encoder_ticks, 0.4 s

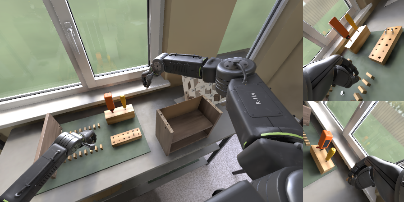R joints 92 37 -107 64 93 -40 9, 690 -229 1023, 0 0 -100, 94 34 0, 0, tips 13 33 103, 20 45 105, 5 45 104, -8 35 48, -18 35 43. L joints 35 33 -54 90 29 -56 28, 556 131 844, 0 2 -100, -94 34 1, 0, tips 13 -35 103, 20 -48 105, 5 -45 104, -8 -36 49, -18 -34 44. Torso joints 801. Base. Head -22 44. Camera 131 -31 1475, 67 -27 -70, -37 -93 0
3099,2470,833,2780,3105,1590,2153,0,13,33,103,20,45,105,5,45,104,-8,35,48,-18,35,43,2444,2420,1436,3075,2380,1412,2366,0,13,-35,103,20,-48,105,5,-45,104,-8,-36,49,-18,-34,44,801,0,0,2048,1798,2548

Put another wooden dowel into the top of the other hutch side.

3100,2469,859,2735,3139,1563,2089,0,14,37,102,19,44,105,5,43,103,-8,35,48,-18,35,43,2444,2420,1436,3075,2380,1412,2366,0,13,-38,103,19,-46,104,5,-44,104,-8,-36,49,-18,-34,44,801,0,0,2048,1799,2548
